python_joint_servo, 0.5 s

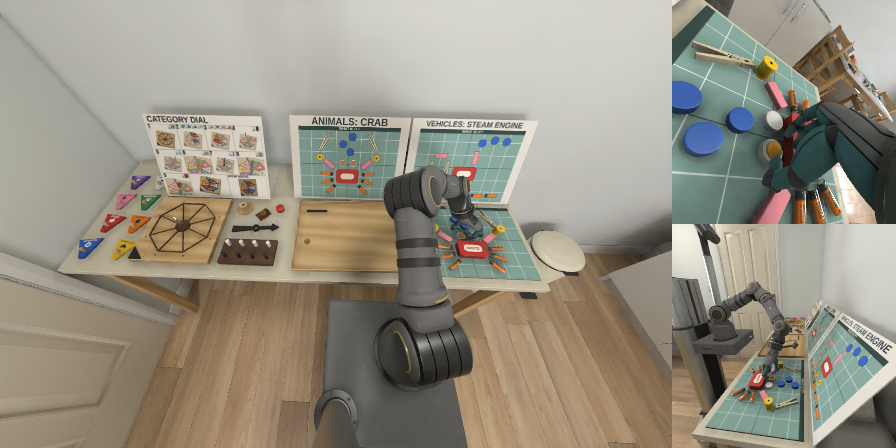R joints -13 59 -49 91 5 48 96, 436 -266 28, 0 0 -100, -48 -88 0, 19, tips 13 18 91, 14 62 92, 5 37 62. Torso joints 480. Base. Camera 11 161 700, 56 2 -83, 4 -100 0
arm.servo_j([-0.234, 1.025, -0.847, 1.593, 0.082, 0.842, 1.670])
arm.gripper.move(0.019)
arm.move_thumb(0.013, 0.018, 0.091)
arm.move_index(0.014, 0.062, 0.092)
arm.move_middle(0.005, 0.037, 0.062)
torso.move(0.480)
base.move(0.000, 0.000, 0.000)

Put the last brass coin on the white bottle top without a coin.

arm.servo_j([-0.594, 0.757, -0.965, 1.885, -0.064, 0.791, 1.647])
arm.move_thumb(0.013, 0.017, 0.091)
arm.move_index(0.014, 0.061, 0.092)
